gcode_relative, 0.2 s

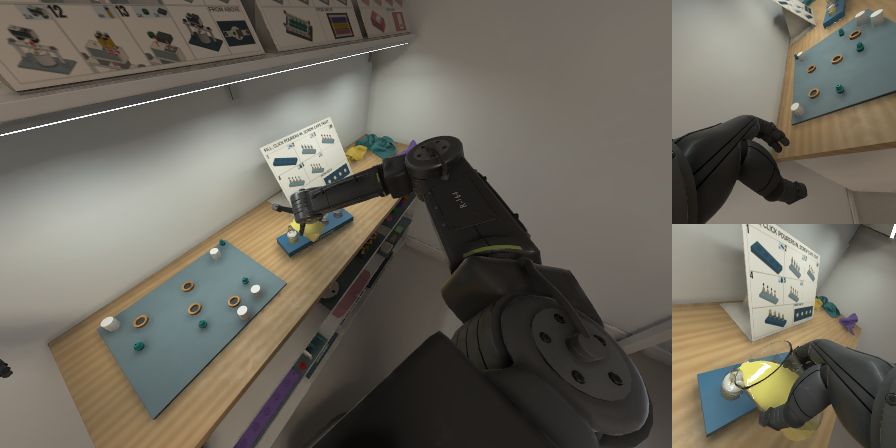R 611 -270 970, 19 15 -97, 64 -77 1, 62, tips 13 4 105, 18 78 106, 4 79 105, -11 79 102, -24 75 92. L 573 449 962, 0 0 -100, -77 64 0, 50, tips 13 -8 105, 20 -71 105, 5 -71 105, -8 -34 56, -18 -33 50. Base. Head -35 44. Camera 123 -47 1482, 59 -42 -69, -57 -82 0

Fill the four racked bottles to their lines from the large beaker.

T1 G91 G1 X0.0 Y0.0 Z0.0 A-0.4 B0.3 C0.0 S47.0
T2 G91 G1 X0.0 Y0.0 Z0.0 A0.0 B0.0 C0.0 S50.6
